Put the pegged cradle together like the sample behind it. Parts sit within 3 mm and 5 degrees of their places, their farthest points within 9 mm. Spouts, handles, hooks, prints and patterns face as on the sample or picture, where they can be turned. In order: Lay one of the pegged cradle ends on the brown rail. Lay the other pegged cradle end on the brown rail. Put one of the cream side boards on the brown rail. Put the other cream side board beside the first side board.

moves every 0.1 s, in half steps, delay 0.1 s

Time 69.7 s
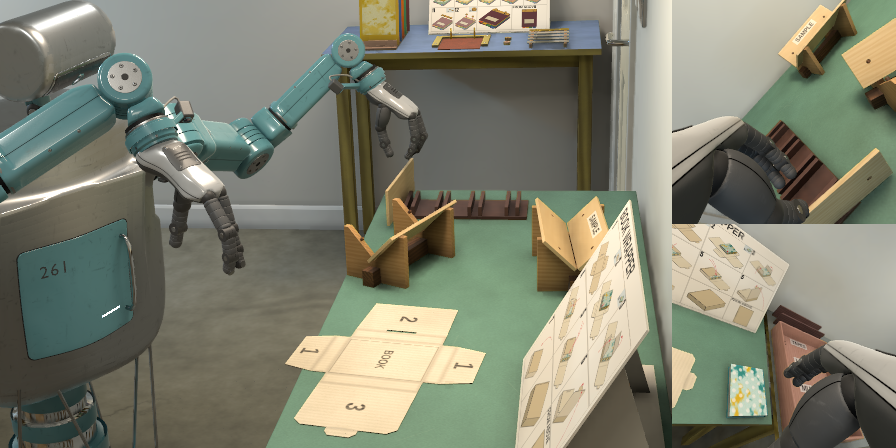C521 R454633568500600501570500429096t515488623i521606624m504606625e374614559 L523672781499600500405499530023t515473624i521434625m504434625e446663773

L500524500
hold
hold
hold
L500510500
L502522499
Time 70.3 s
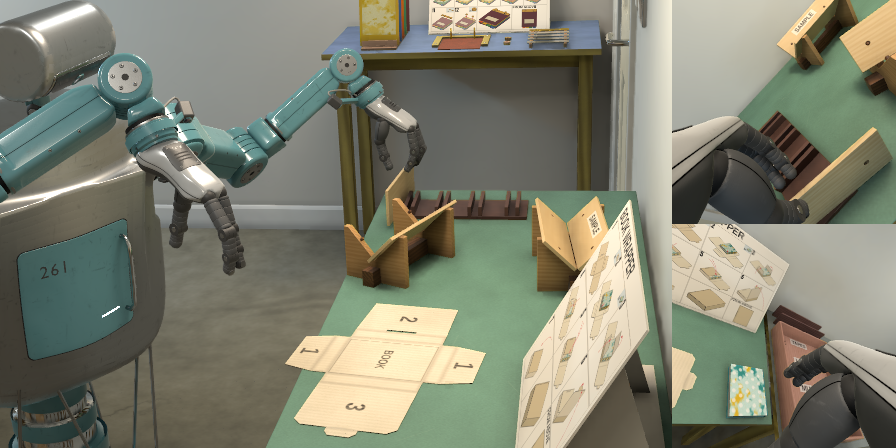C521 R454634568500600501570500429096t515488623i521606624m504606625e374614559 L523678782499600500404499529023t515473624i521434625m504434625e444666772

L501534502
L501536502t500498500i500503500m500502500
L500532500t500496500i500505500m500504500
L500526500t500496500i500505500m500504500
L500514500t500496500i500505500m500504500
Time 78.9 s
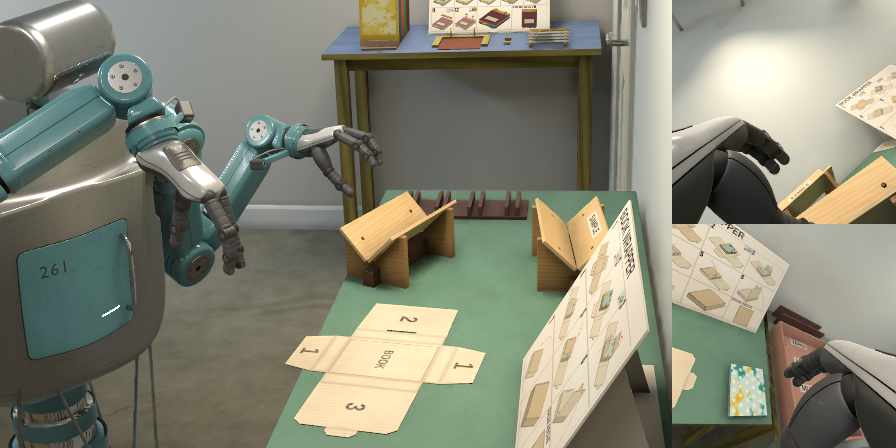C521 R454634568500600501570500429096t515488623i521606624m504606625e374614559 L503661723561565453444576533071t515496624i521410626m504410626e418703741

L500462500
L500480500i500496499
hold
hold
hold
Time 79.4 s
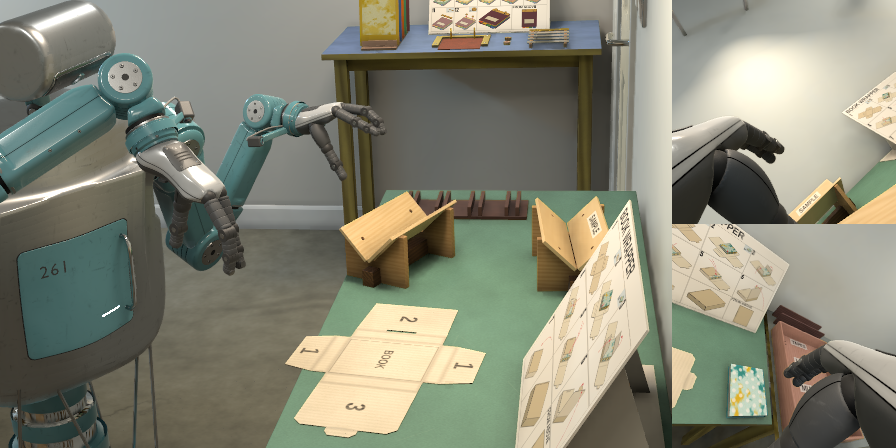C521 R454634568500600501570500429096t515488623i521606624m504606625e374614559 L503652723561564453444576533096t515512623i521394624m504394626e423699748

hold
hold
L501500502
hold
hold
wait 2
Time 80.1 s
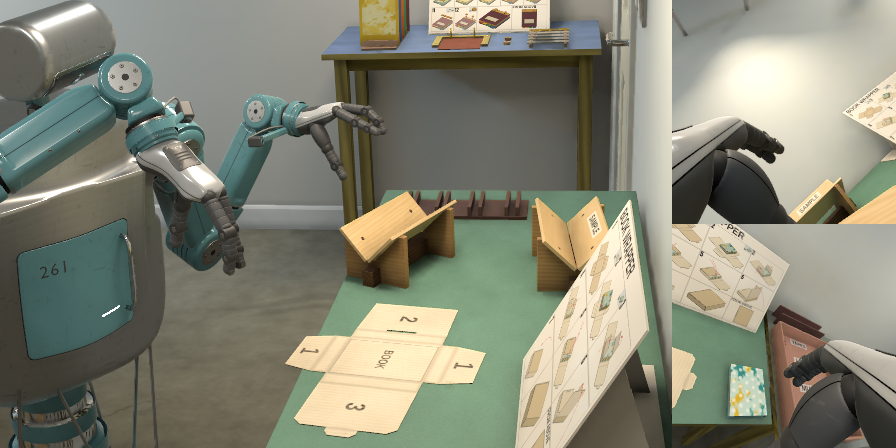C521 R454634568500600501570500429096t515488623i521606624m504606625e374614559 L503652723561564453444576532096t515512623i521394624m504394626e423699748

hold
hold
hold
hold
hold
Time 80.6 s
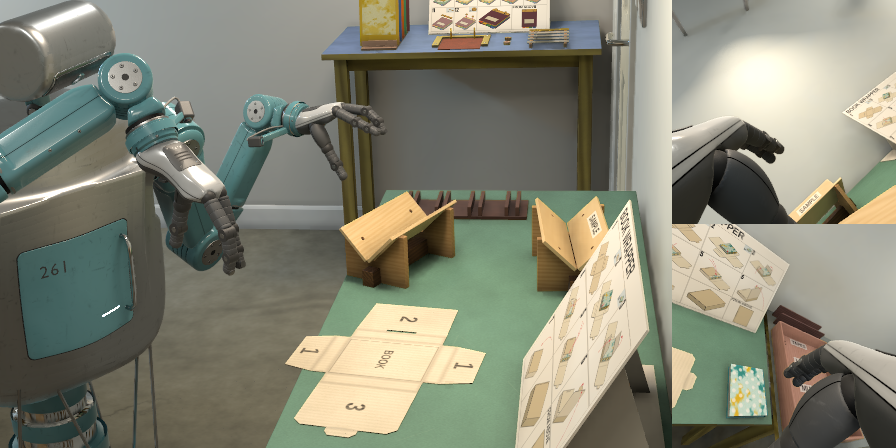C521 R454634568500600501570500429096t515488623i521606624m504606625e374614559 L503652723561564453444576532096t515512623i521394624m504394626e423699748

done
